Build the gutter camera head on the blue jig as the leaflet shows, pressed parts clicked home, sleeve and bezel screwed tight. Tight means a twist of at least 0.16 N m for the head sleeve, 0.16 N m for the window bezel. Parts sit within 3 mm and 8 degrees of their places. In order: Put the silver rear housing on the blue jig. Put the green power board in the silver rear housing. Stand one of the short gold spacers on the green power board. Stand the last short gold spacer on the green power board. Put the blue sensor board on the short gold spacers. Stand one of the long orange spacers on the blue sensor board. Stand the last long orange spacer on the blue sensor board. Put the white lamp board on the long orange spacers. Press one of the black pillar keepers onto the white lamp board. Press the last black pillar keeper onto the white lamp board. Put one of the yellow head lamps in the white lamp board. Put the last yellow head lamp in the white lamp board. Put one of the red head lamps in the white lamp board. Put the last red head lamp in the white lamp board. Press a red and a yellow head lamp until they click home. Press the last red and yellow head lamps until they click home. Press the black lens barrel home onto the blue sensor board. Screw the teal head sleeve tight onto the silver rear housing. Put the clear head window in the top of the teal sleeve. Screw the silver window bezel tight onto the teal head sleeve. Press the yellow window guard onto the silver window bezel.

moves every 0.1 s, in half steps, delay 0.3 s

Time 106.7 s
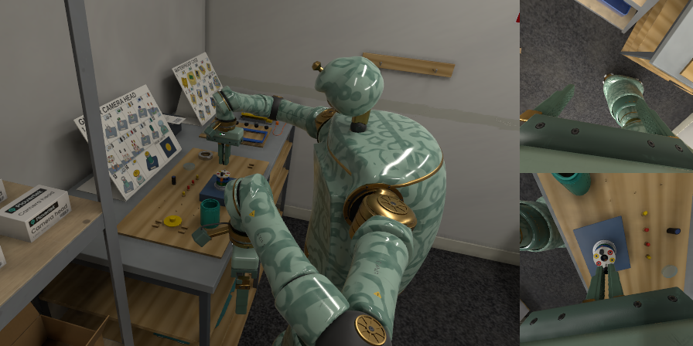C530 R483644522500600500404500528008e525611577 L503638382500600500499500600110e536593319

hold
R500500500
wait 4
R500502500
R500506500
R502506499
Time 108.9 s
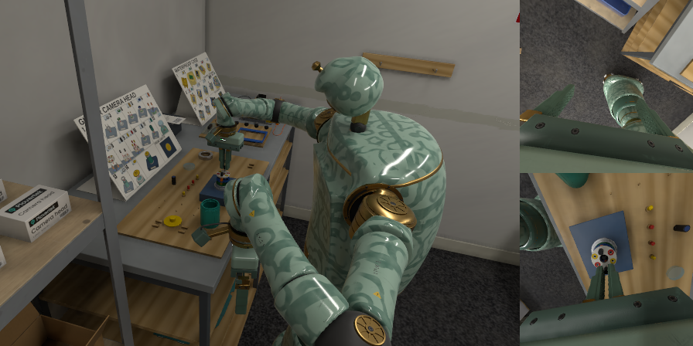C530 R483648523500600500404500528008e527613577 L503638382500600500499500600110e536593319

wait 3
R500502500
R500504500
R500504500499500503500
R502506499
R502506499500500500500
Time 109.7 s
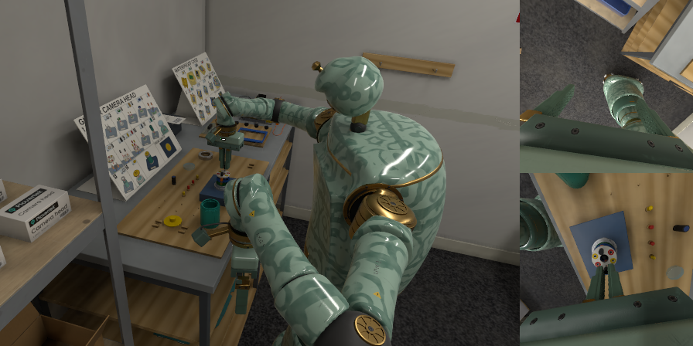C530 R483648523500600500404500528008e527613577 L503638382500600500499500600110e536593319

hold
hold
hold
hold
hold
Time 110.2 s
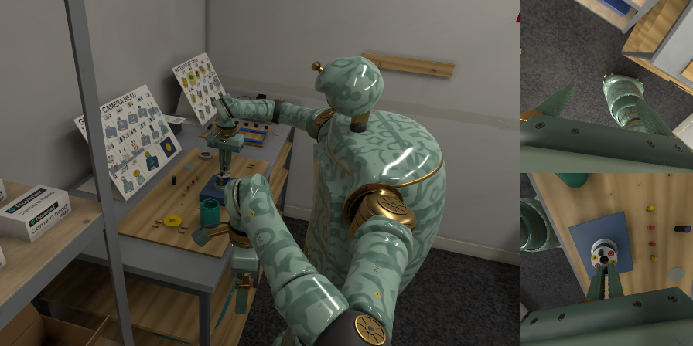C530 R483650523500600500404500528008e527614577 L503638382500600500499500600110e536593319

R500502500
R500506500
R501510502
R501510502
R502512499
R500514500
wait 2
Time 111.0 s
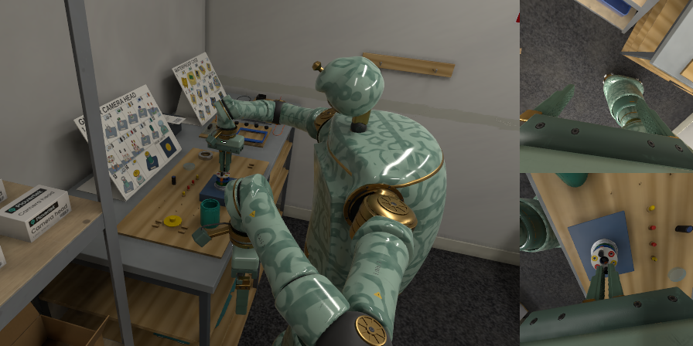C530 R483651523499600500404499528008e528615577 L503638382500600500499500600110e536593319

R500506500
R500500500500500500510
R500498500500500500509
hold
hold
hold
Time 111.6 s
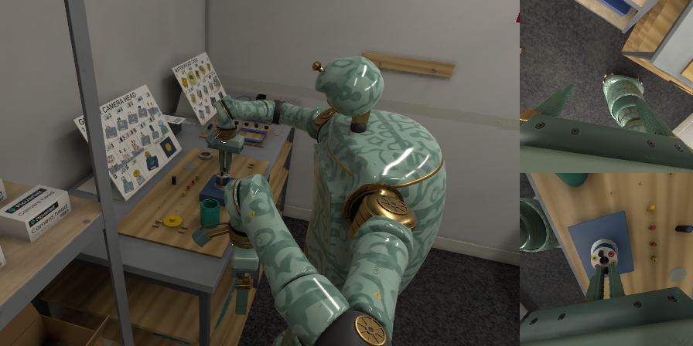C530 R483651523500600500404500528018e527615577 L503638382500600500499500600110e536593319

R500486500
R498474504500504500500
R478472517500520500500
R455478530500538500503
R437494543500554500500
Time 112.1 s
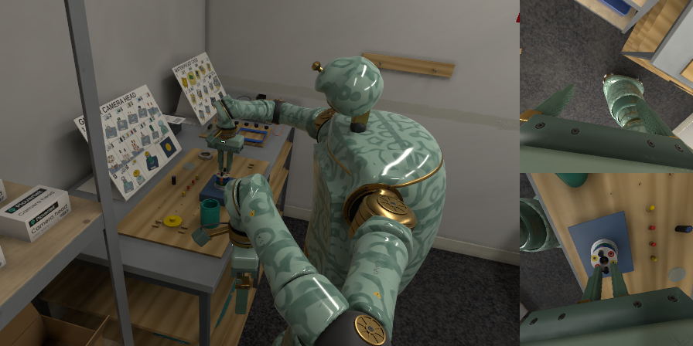C530 R483650523500600500404500528017e527614577 L502638382500600500499500600110e536593319

R427512549500564500504
R424526553500566500500
R426538552501564502500e480524481
R441558541501552502500
R460576527501536502500
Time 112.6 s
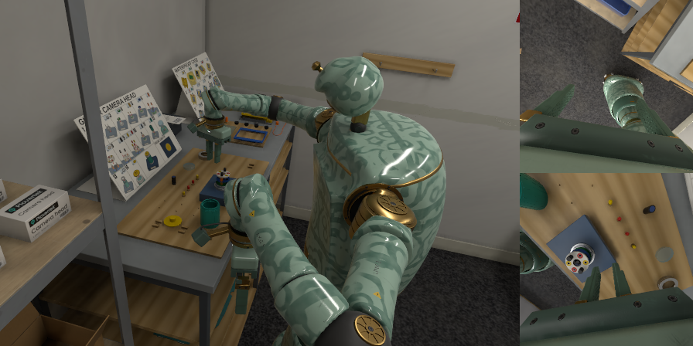C530 R470647532500600500421500561022e524611576 L503638382500600500499500600110e536593319

R478568515501518502500
R494550506501506502500
R501524502
R502508499
hold
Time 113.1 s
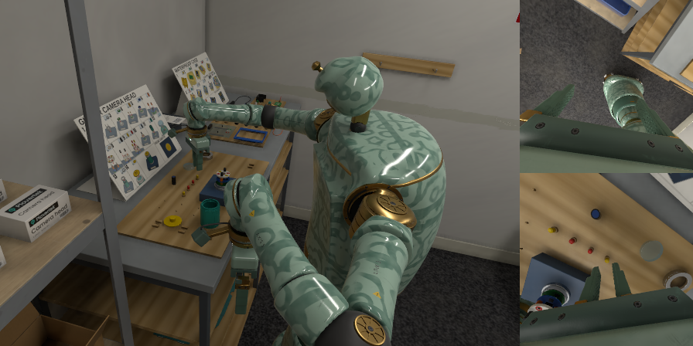C530 R456662541501600500451501587022e521618572 L502638382500600500499500600110e536593319

hold
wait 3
R500508500
R502516499
R502522499
R503522501
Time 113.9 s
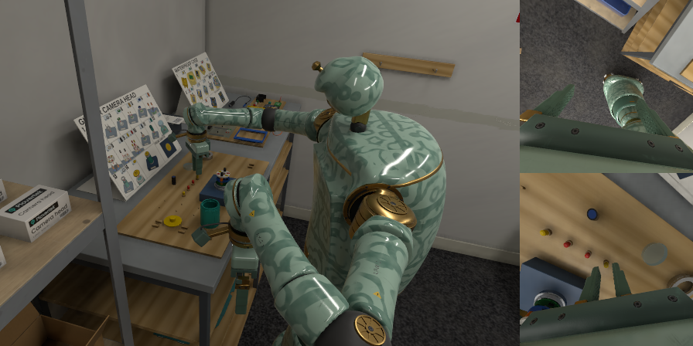C530 R456665541500600500451500587022e521620572 L503638382500600500499500600110e536593319

R502514499
hold
R500500500
R500500500500500500478
hold
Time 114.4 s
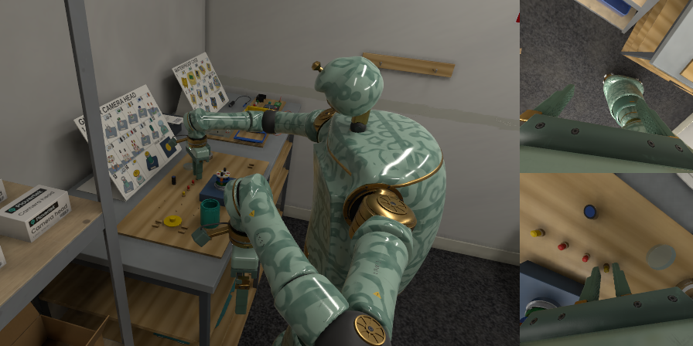C530 R457670541500600500451500587022e522622572 L503638382500600500499500600110e536593319

hold
hold
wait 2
R501484502
R505468497500502500500
R521450484500510500500
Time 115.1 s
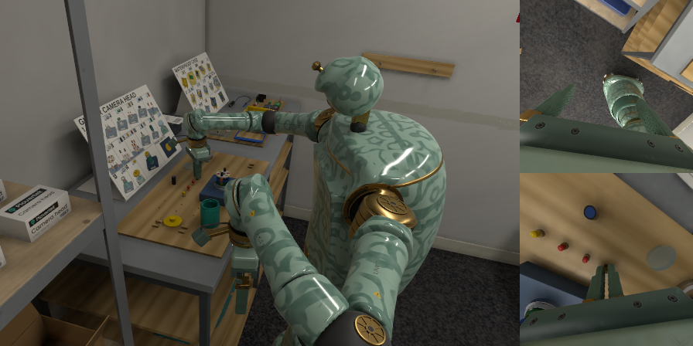C530 R456670541500600500451500587008e522622571 L503638382500600500499500600110e536593319

R536436470500516500500
R549424460500522500500
R555418455500524500500
R558418453499526498500
R558424453499526498500
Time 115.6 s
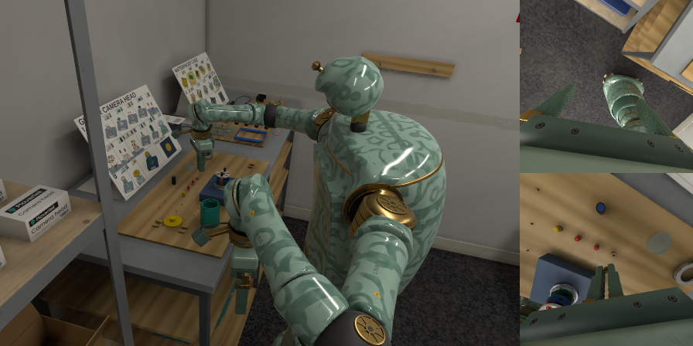C530 R461658537500600500459500591008e523617574 L503638382500600500499500600110e536593319

R556460454499524498500
R550500459499522498500
R532526475499514498500
R513534490
R503524498
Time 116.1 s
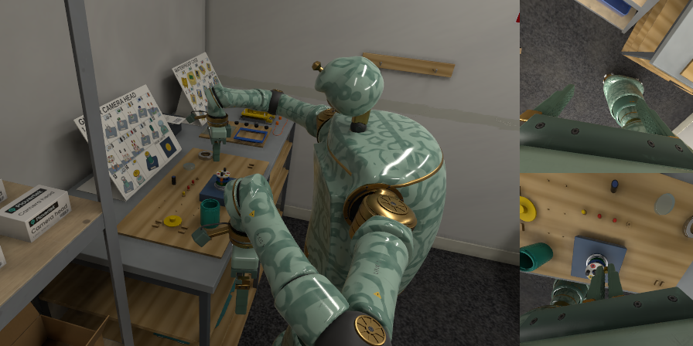C530 R476643524499600501480499598008e524605577 L503638382500600500499500600110e536593319

hold
hold
hold
hold
hold
hold
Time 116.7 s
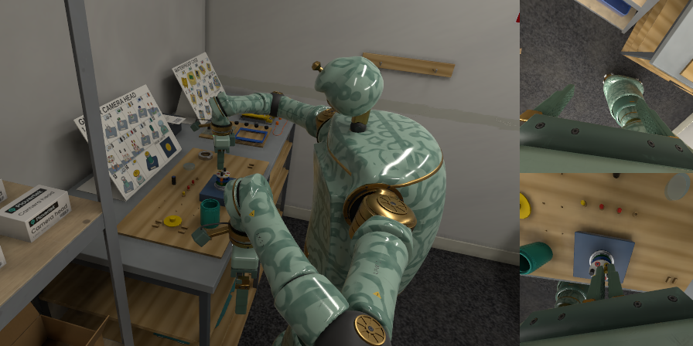C530 R479648522500600500484500599008e525607577 L503638382500600500499500600110e536593319

R500500500
R500502500
R500506500
R500508500
R500508500
R500508500
R500506500
hold
R500502500500500500510
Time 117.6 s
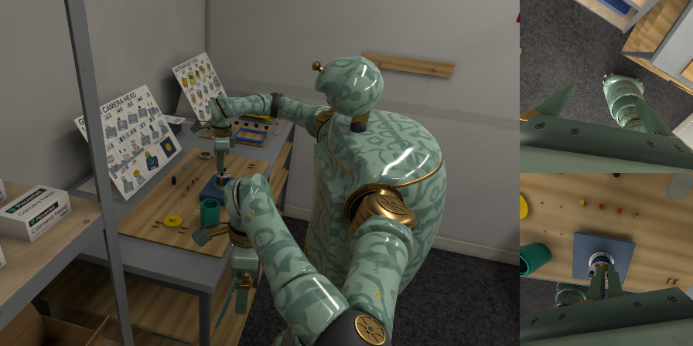C530 R479650522500600500484500599008e525608577 L503638382500600500499500600110e536593319

hold
hold
hold
hold
hold
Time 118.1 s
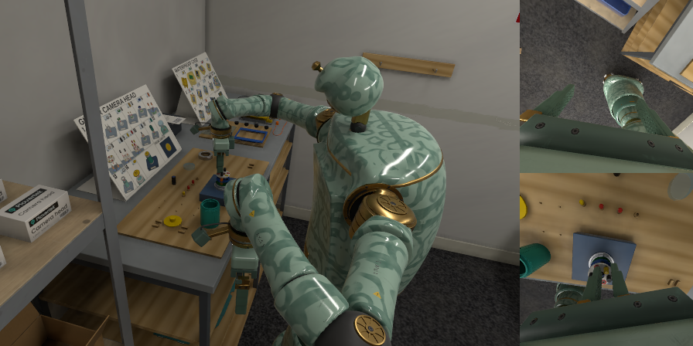C530 R479651522500600500484500599018e525608577 L503638382500600500499500600110e536593319

R502488499
R499476498
R483464494e482492489
R462466487500500500503
R442500480
R428536475
R422556473
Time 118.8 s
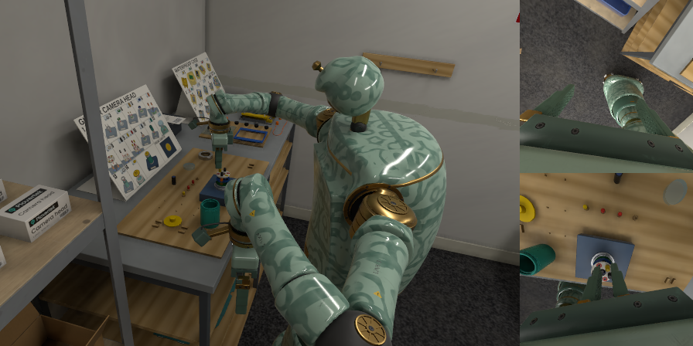C530 R476645521500600500484500599018e523607576 L503638382500600500499500600110e536593319

R424558472
R427556473
R436554477501500502503
R459548485
R483536494499500503500e496532481
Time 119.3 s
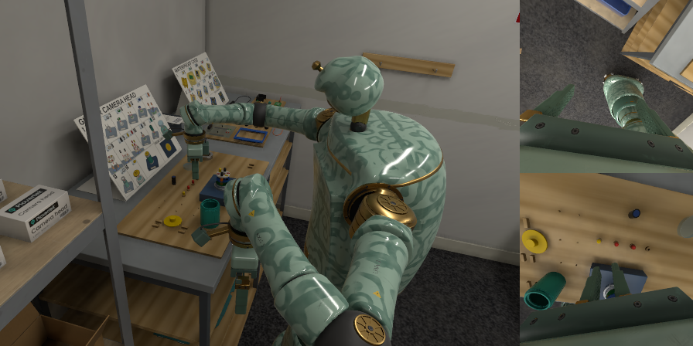C530 R457656515501600500484500599021e510613564 L502638382500600500499500600110e536593319

R495520499
hold
R500500500
hold
hold
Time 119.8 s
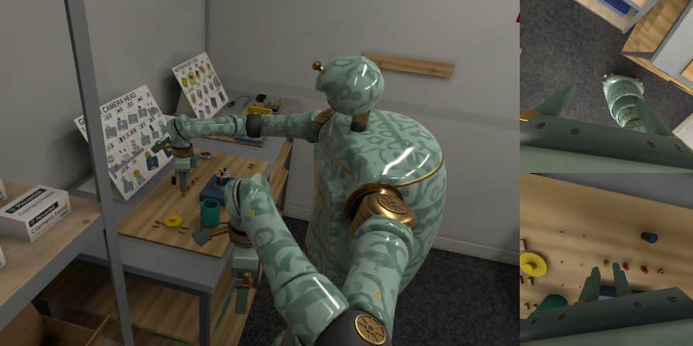C530 R449665512500600500484500599024e506621556 L503638382500600500499500600110e536593319

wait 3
R503508501
R501516502
R501522502
R500524500
hold
R502504499
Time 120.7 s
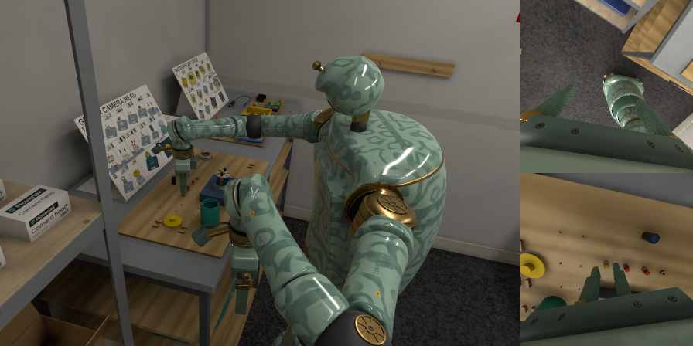C530 R449667512500600500484500599024e506622556 L503638382500600500499500600110e536593319

hold
R500500500500500500477
hold
hold
hold
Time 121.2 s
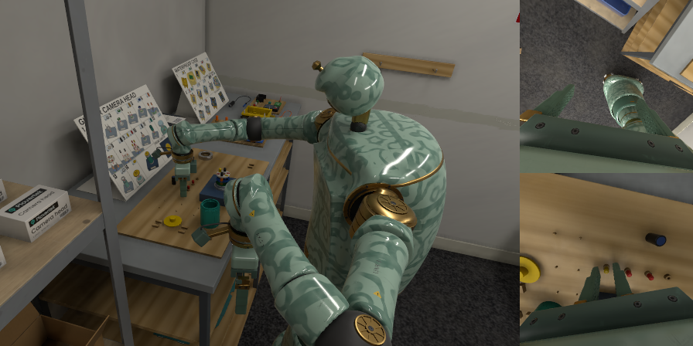C530 R449670512500600500484500599024e507624556 L503638382500600500499500600110e536593319

hold
hold
R503488501
R503472501
R507448500
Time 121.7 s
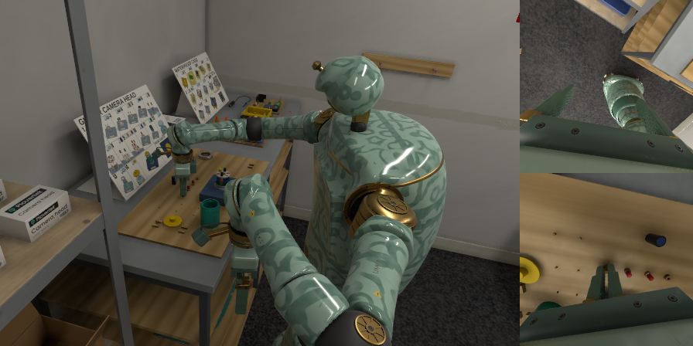C530 R449670512500600500484500599007e507624555 L503638382500600500499500600110e536593319

R517430502
R537422504500498500500
R557426506500496500500
R575438510501494497500
R588448512501494497500
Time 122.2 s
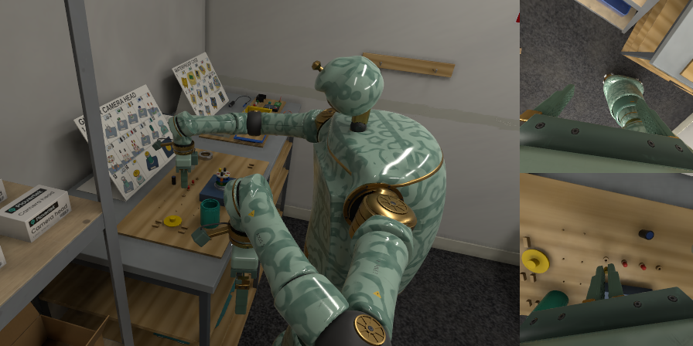C530 R451660512500600500484500599008e506618558 L502638382500600500499500600110e536593319

R593456513499494498500e544470548
R593462513499494498500e546476543
R585486511501494497500
R571510507501494497500
R546528504
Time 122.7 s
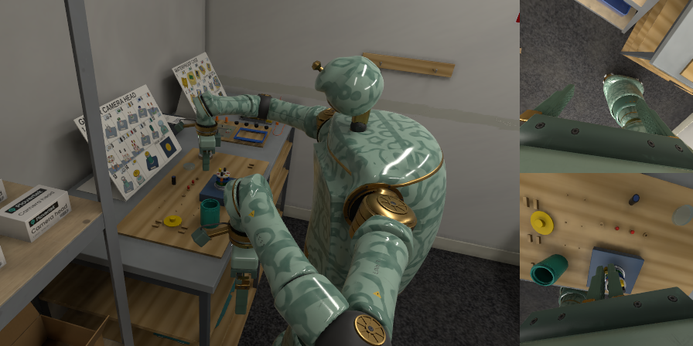C530 R470645515499600500480500598008e515607570 L503638382500600500499500600110e536593319

R520530502
R505520501499500498500
R500508500
hold
hold
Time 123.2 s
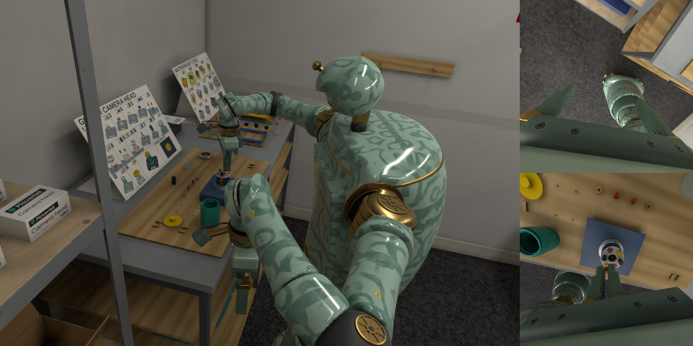C530 R485647517500600500476500597008e523607576 L503638382500600500499500600110e536593319

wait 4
R502502499
R502506499
R502508499
R500508500
R500508500
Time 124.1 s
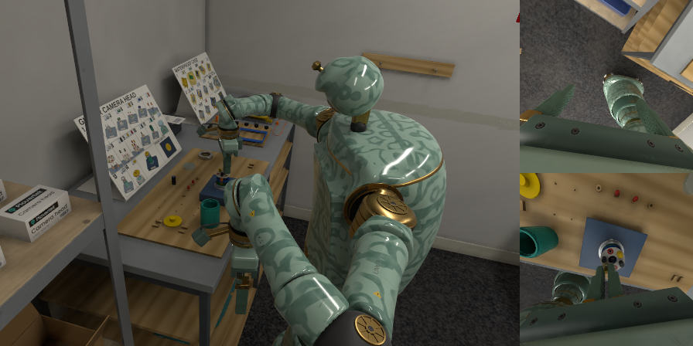C530 R485648516500600500476500597008e524608576 L503638382500600500499500600110e536593319

R500506500
hold
R502500499501500502510
hold
hold
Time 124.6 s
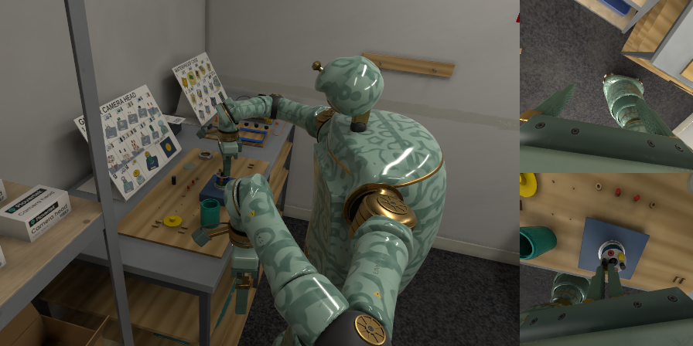C530 R485651516500600500476500597008e524609576 L503638382500600500499500600110e536593319

hold
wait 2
R501486502
R497474502
R470470504
R438478508499500498503
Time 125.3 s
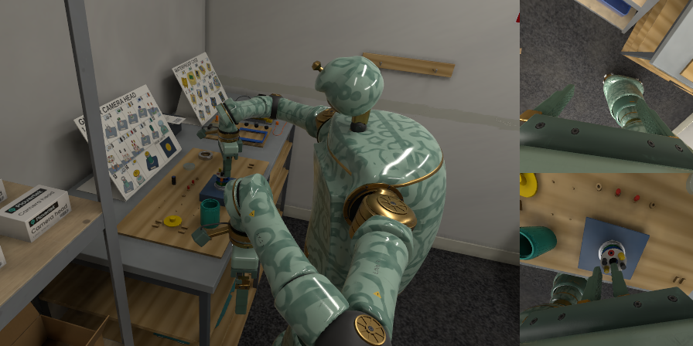C530 R485650516500600500476499597018e524609576 L503638382500600500499500600110e536593319

R412496512
R400514514500500500503e458524464
R398528515e457534458
R404540514
R423560510
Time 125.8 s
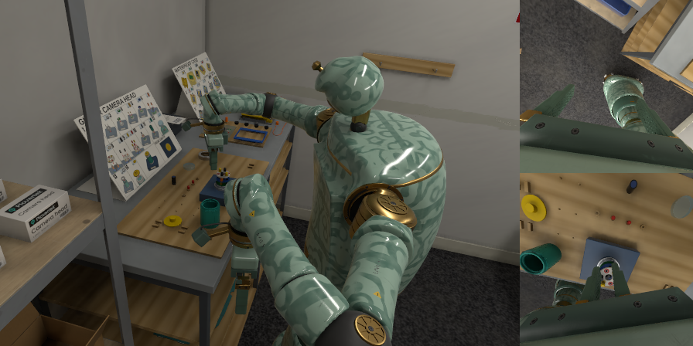C530 R471646518501600500476500597022e518607573 L503638382500600500499500600110e536593319

R447574508
R472568504
R492550502
R500526500
hold
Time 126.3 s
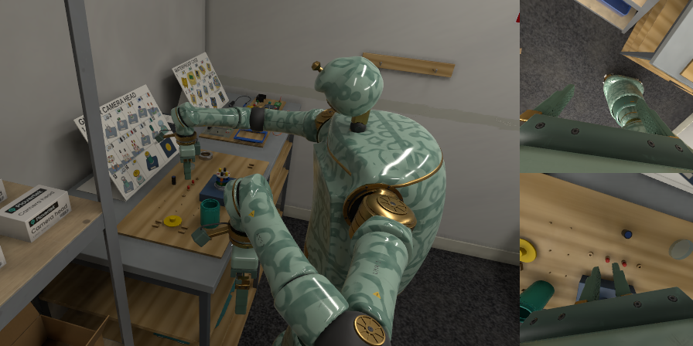C530 R450660521501600500476500597022e509617562 L502638382500600500499500600110e536593319

hold
hold
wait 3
R500508500
R501518502
R501524502
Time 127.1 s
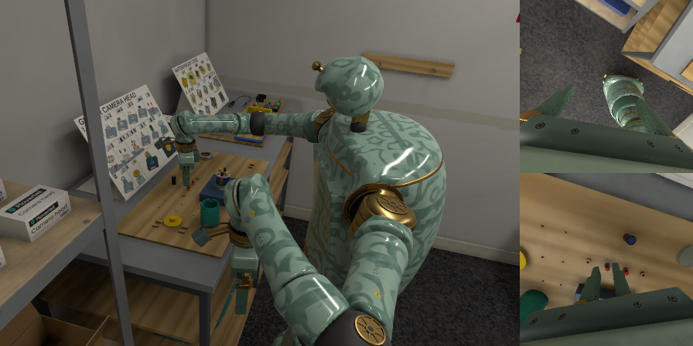C530 R450665521500600500476500597022e510621561 L503638382500600500499500600110e536593319

R500522500
R500514500
R502504499
hold
hold
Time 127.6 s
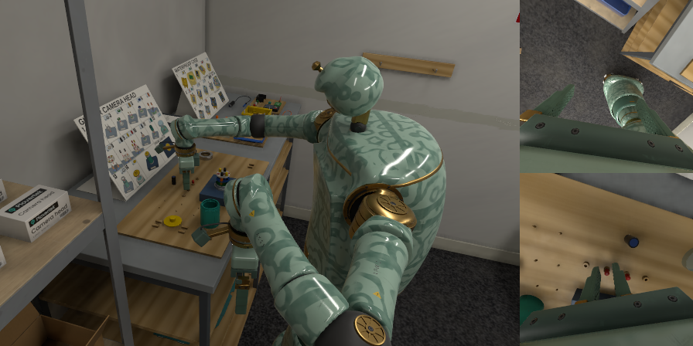C530 R450669521500600500476500597022e510623560 L503638382500600500499500600110e536593319

R500500500500500500478
hold
hold
hold
hold
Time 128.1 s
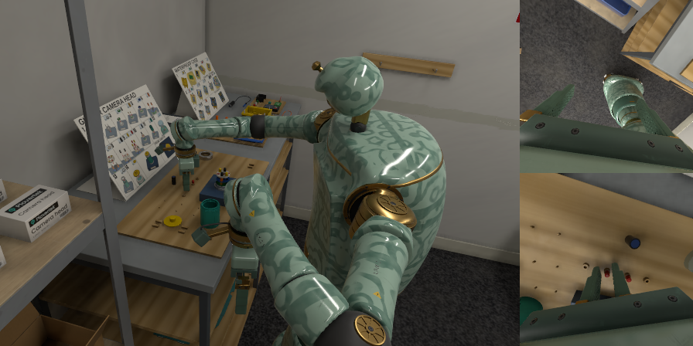C530 R450670521500600500476500597008e510624560 L503638382500600500499500600110e536593319

hold
R502486499
R504470500
R522450499500498500500
R541434495500496500500
R558422492500494500500e515458530
R567418491499494498500e518454531
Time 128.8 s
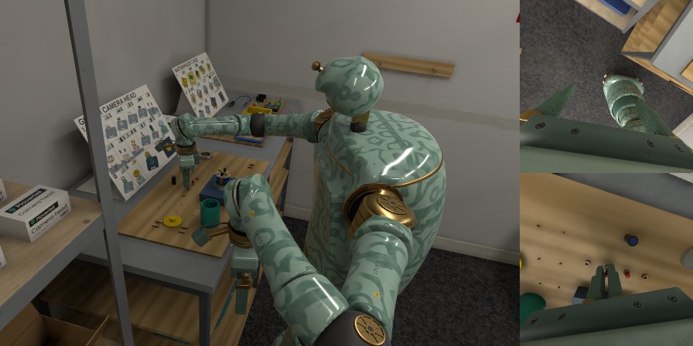C530 R450666521500600500476500597008e510622561 L502638382500600500499500600110e536593319

R568418490499494498500
R568424490501494497500
R567460491501494497500
R560500493499494498500
R536526495
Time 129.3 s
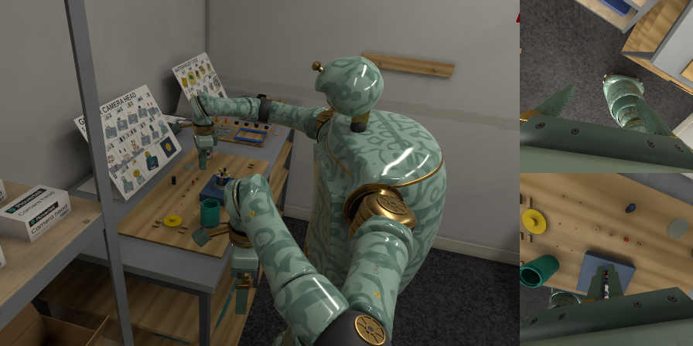C530 R466646519499600500471500596008e515611569 L503638382500600500499500600110e536593319

R513532499
R503522501
R502508499
hold
hold
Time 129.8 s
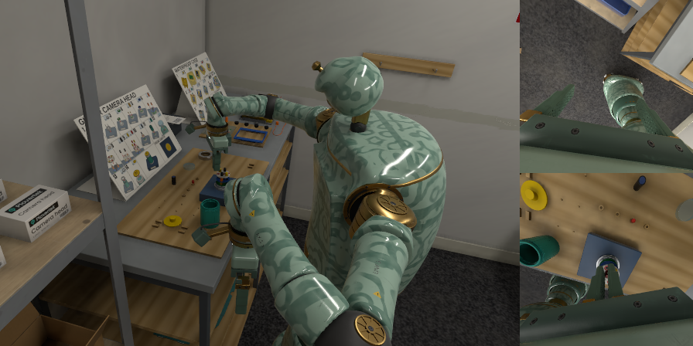C530 R476648518500600500467500595008e520608573 L503638382500600500499500600110e536593319

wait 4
R500502500
R500506500
R500508500
R500508500
R500508500
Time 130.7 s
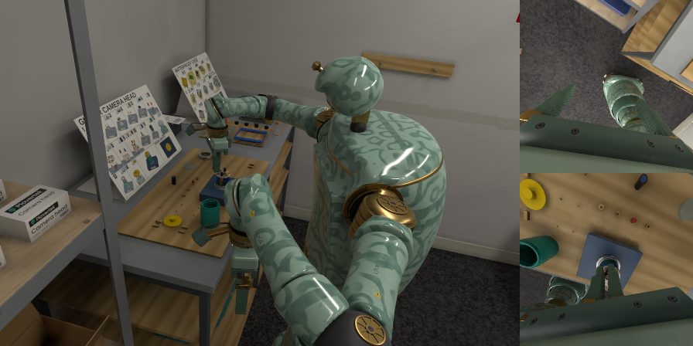C530 R476649518500600500468500595008e520609573 L503638382500600500499500600110e536593319

R502506499
hold
R501500502502500499510
R501500502
R500500500500500500500
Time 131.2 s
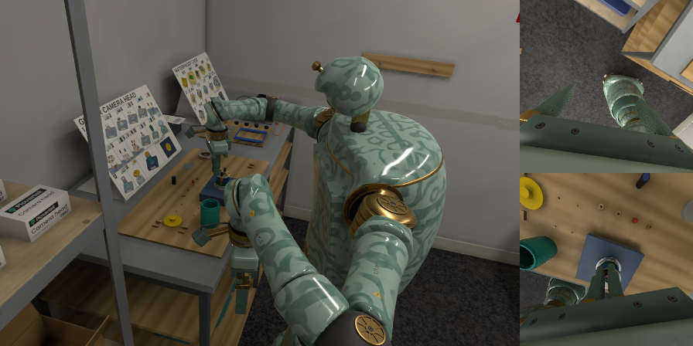C530 R476651517500600500468500595008e520610573 L503638382500600500499500600110e536593319

hold
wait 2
R502484499
R497472502
R479470516
R458482531500500500504
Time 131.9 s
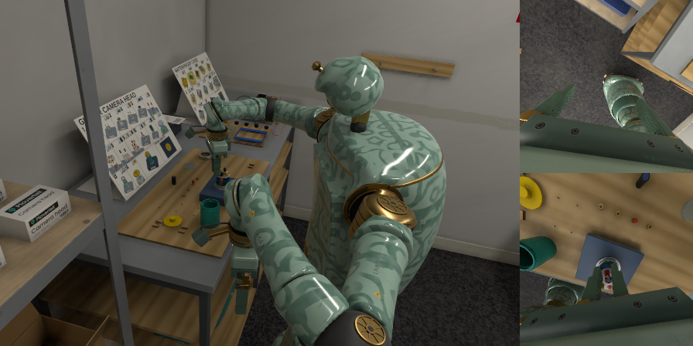C530 R476651518500600500468500595018e520610573 L503638382500600500499500600110e536593319

R440516544e491524489
R431550549
R436572549
R443574542
R467562526
